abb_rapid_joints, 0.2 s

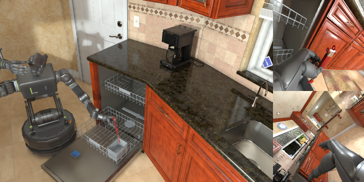R joints 135 37 -27 133 -108 86 -42, 404 -42 981, 21 97 -9, 97 -20 13, 96, tips 15 -12 123, 21 106 124, 4 106 125, -13 107 122, -28 104 102. L joints 22 25 6 102 139 46 -38, 614 494 380, 93 9 -35, 5 -99 -11, 6, tips 16 -39 123, 23 -60 125, 4 -59 123, -12 -57 122, -28 -59 109. Torso joints 12. Camera 1919 -14 1667, -73 40 -55, 46 89 2
T_ROB_R: MoveAbsJ [134.9,37.1,-26.8,133.2,-108.2,86.4,-41.6], vmax, fine, tool0;
T_ROB_R: g_MoveTo 96.0;
T_ROB_R: Set_thumb [15.0,-12.0,123.1];
T_ROB_R: Set_index [21.1,105.6,124.2];
T_ROB_R: Set_middle [4.0,106.3,125.3];
T_ROB_R: Set_ring [-12.5,106.7,121.6];
T_ROB_R: Set_little [-28.1,104.3,102.2];
T_ROB_L: MoveAbsJ [21.9,25.4,5.9,102.2,138.9,46.4,-38.1], vmax, fine, tool0;
T_ROB_L: g_MoveTo 5.8;
T_ROB_L: Set_thumb [16.0,-38.6,122.7];
T_ROB_L: Set_index [22.9,-59.8,124.8];
T_ROB_L: Set_middle [4.2,-59.2,122.7];
T_ROB_L: Set_ring [-12.3,-57.2,121.7];
T_ROB_L: Set_little [-27.9,-59.3,109.2];
Set_torso [12.2];

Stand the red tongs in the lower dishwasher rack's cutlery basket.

T_ROB_R: MoveAbsJ [134.7,37.2,-26.8,133.2,-108.3,86.3,-41.7], vmax, fine, tool0;
T_ROB_L: MoveAbsJ [21.7,21.9,5.9,101.6,136.0,49.4,-36.8], vmax, fine, tool0;
T_ROB_L: g_MoveTo 0.0;
T_ROB_L: Set_thumb [20.5,-67.9,107.6];
T_ROB_L: Set_index [19.4,-35.2,112.1];
T_ROB_L: Set_middle [4.6,-49.3,117.6];
